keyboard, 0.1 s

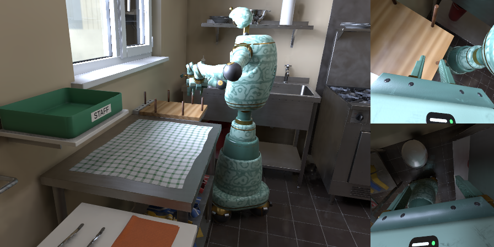R 57 513 2185, 0 100 0, 26 0 97, 110. L 89 398 1685, -2 82 57, 100 -1 5, 36. Base. Camera 1413, 1 34 94, 100 -3 0

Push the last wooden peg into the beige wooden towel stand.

L> a13 r2 w6 q2
